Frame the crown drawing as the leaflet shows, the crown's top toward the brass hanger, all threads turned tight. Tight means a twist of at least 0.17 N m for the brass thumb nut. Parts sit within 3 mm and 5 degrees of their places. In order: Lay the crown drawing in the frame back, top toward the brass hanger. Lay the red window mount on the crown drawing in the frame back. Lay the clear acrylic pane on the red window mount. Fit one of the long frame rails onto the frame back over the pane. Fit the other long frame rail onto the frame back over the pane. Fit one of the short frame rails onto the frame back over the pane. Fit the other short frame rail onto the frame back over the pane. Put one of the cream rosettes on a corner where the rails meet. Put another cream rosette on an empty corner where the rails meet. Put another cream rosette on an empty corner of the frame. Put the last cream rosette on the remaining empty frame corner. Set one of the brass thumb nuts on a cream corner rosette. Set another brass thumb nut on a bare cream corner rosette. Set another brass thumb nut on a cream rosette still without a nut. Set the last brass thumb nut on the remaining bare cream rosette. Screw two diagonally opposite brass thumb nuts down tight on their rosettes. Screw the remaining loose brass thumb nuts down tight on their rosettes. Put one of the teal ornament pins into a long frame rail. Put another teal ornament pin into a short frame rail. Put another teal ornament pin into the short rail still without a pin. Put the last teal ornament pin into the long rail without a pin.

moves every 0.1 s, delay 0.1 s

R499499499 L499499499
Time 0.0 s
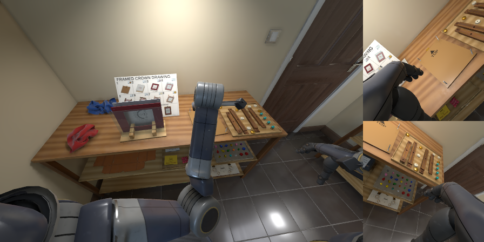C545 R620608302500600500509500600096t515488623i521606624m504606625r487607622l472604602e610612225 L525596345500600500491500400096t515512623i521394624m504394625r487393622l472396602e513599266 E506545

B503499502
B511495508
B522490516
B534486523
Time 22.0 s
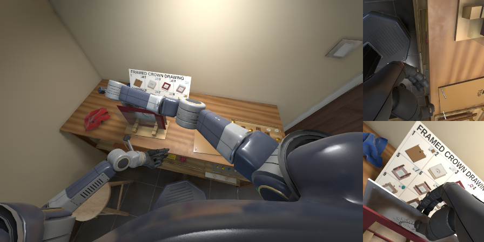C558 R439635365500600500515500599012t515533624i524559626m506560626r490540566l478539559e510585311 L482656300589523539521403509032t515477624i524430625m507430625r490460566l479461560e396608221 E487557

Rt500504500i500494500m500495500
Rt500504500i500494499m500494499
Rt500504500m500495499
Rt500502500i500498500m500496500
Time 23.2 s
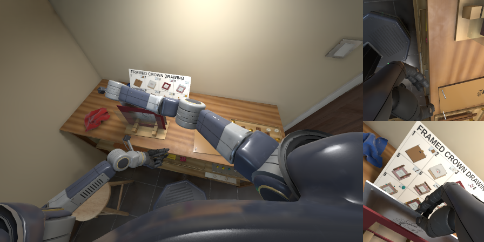C558 R439635365500600500515500599000t515540624i524551626m507551624r490540561l479540555e510585311 L482656300589523539521403509032t515477624i524430625m507430625r490460566l479461560e396608221 E487557

R501479499
R501472499r500501497l500501498
R502467499499500500500
R502460499
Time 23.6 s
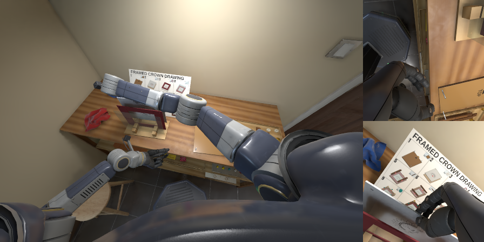C558 R439627365500600500516500599000t515540624i524551626m506551624r490540558l479541553e511582313 L482657300589523539521403509032t515477624i524430625m507430625r490460566l479461560e396608221 E487557

R501453499r500501499l500501498
R501451499
R501450499
R501450499r499502499
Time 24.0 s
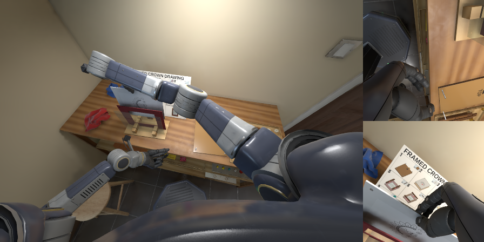C558 R439607365500600499515501599000t515540624i524551626m506552625r490541556l478542551e509574315 L482657300589523539521403509032t515477624i524430625m507430625r490460566l479461560e396608221 E487557

R502450499
R502452498e493469499
R502455497e494469498
R500464488
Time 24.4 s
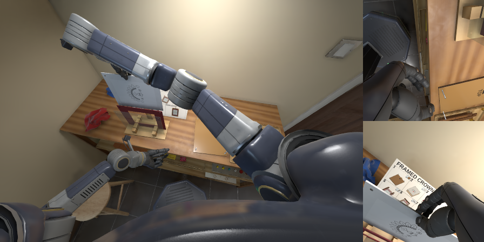C558 R439586365500600499515501599000t515540624i524551626m506552625r490543556l478542550e507562315 L482657300589523539521403509032t515477624i524430625m507430625r490460566l479461560e396608221 E487557

R498475476 L501499499
R496486465499501500500
R495494459
R495498456498501500500
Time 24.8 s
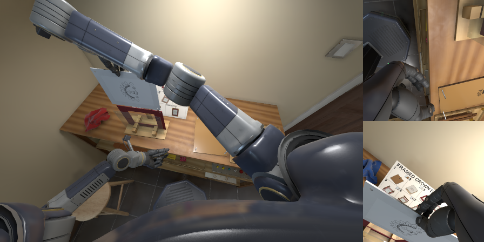C558 R438577354500600499516501599000t515540624i524551626m506552625r490543556l478542550e504556314 L482656300589523539521403509032t515477624i524430625m507430625r490460566l479461560e396608221 E487557

R497498457498502501500e494501496
R505500462497503502500e509487507 Le501501501
R517503470495504502500e525471518
R532508481493506502500e536470523
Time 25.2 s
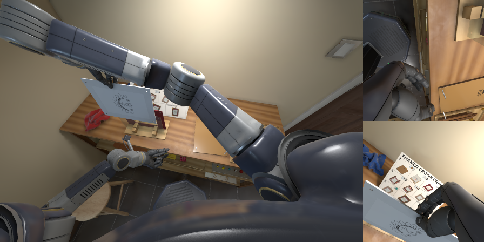C558 R438577336498600496519504598000t515540624i524551626m506552625r490543556l478542550e505556314 L482656300589522539520403509032t515477624i524430625m507430625r490460566l479461560e397609222 E487557

R543511489491508502500e543479523
R546512493490509503500e546486521
R545512494490508503500e548489518
R545512493491508503500e549487514
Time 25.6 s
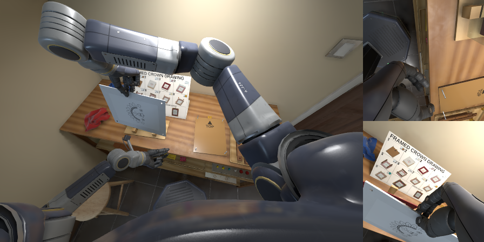C558 R454581331493599485530517594000t515540624i524551626m506552625r490543556l478542550e522547324 L482656300589523539521403509032t515477624i524430625m507430625r490460566l479461560e396609221 E487557

R545512493491508503500e550483509
R545511494491508503500e551479504
R545511494491508503500e551480500
R546512495491508503500e550492499
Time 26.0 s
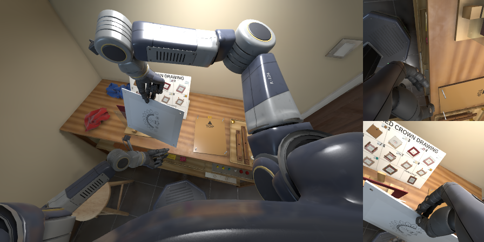C558 R473587328486596474539530587000t515540624i524551626m506552625r490543556l478542550e543540328 L482656300589523539521403509032t515477624i524430625m507430625r490460566l479461560e396608221 E487557

R545513496491508503500e550495496
R544513498491508504500e551499493
R544513499492508505500e552509491
R544514501492508506500e553517488
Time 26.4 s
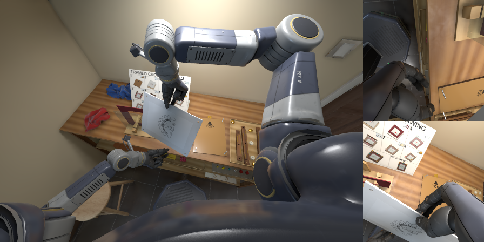C558 R491593327477590464547543577000t515540624i524551626m506552625r490543556l478542550e565537327 L482657300589523539521403509032t515477624i524430625m507430625r490460566l479461560e396608221 E487557

R545514503492509506500
R545514504493509506500
R543514504493509506500
R543514504492508506500e543520472
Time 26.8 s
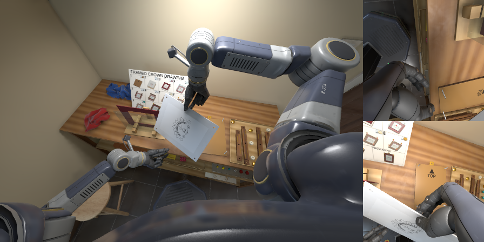C558 R510599329464583458552555565000t515540624i524551626m506552625r490543556l478542550e588545320 L482656300589523539521403509032t515477624i524430625m507430625r490460566l479461560e396608221 E487557

R543515505492508506500e539518469
R543515506493509506500
R542515508493509506500 L501499500
R541516511493508506500 L508499504501500498500
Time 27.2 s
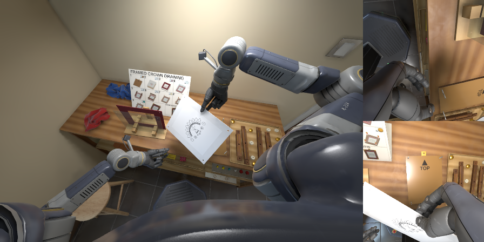C558 R528605332450574455554567551000t515540624i524551626m506552625r490543556l478542550e607554307 L482656300589523539521403509032t515477624i524430625m507430625r490460566l479461560e396608221 E487557

R540516513494508507500e520518471 L517499509502500497500
R539516515495508507500e515516475 L528497516502499495500
R539516516496508507500e512516477 L537497521503499493500
R538516517496508507500e508516482 L542496524503500492500
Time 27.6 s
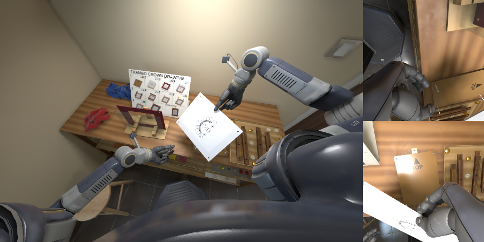C558 R545612339437564455552577538000t515540624i524551626m506552625r490543556l478542550e616562295 L491655306590516540515401507032t515477624i524430625m507430625r490460566l479461560e400613225 E487557

R537516518495509507500e504514488 L544495525504500492500
R536516518495508507500e501512494 L541496524504500493500
R535515517496508507500 L537496522503500493500
R530513515497507506500 L530497517502499494500e531513512
